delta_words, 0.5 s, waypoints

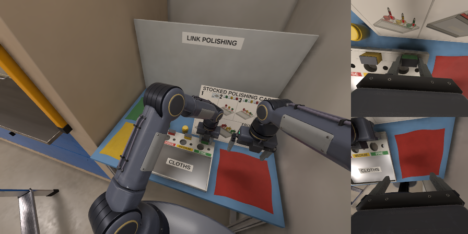R 271 495 278, 0 100 1, 95 0 -32, 110. L 167 670 450, 0 100 0, 95 0 -32, 46. Base. Camera 718, 0 73 69, 100 0 0

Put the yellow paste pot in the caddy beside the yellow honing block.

R left 1 tipaway 0 L up 14 open 7
